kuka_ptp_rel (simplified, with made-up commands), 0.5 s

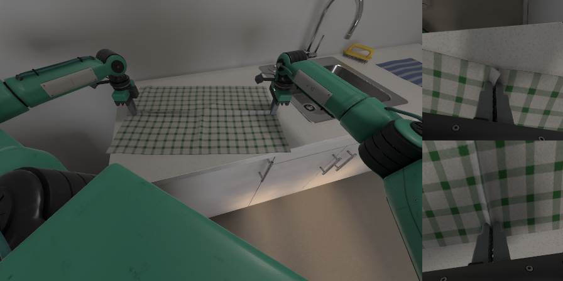R joints 85 -6 -83 44 -99 90 -71, 726 81 924, 1 1 -100, 86 51 2, 3. L joints 114 95 -116 106 87 -89 -48, 427 598 923, -1 0 -100, 86 51 0, 2. Torso joints 598. Camera 120 41 1384, 55 32 -77, 50 -87 0

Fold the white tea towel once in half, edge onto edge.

R: PTP_REL {A1 4.17, A2 4.02, A3 2.79, A4 7.60, A5 -1.86, A6 -4.60, A7 3.49}
R: GRIP(3.3)
L: PTP_REL {A1 2.98, A2 -0.48, A3 7.66, A4 0.06, A5 -1.19, A6 -5.55, A7 0.12}
L: GRIP(3.2)
